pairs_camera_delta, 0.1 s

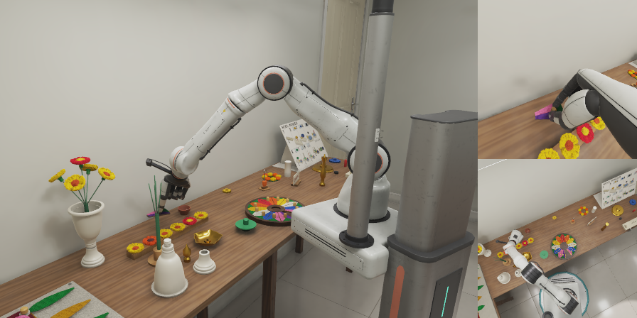R -310 190 1417, -37 90 25, -5 -29 96, 2, tips 21 48 177, 23 80 178, 9 63 92, -14 60 82, -31 58 74. Base. Camera 681, 1 -96 -29

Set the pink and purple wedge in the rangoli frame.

position x=+47 y=-21 z=+6 rotation rx=-0.6 ry=+6.9 rz=+1.7 grip=-2 thumb thumb_x=+0 thumb_y=+7 thumb_z=-2 index index_x=+1 index_y=-8 index_z=-2 middle middle_x=+0 middle_y=+0 middle_z=-1 ring ring_x=+0 ring_y=+0 ring_z=+0 little little_x=+1 little_y=+0 little_z=+0 | base forward=+0 left=+0 turn_left=+0.0
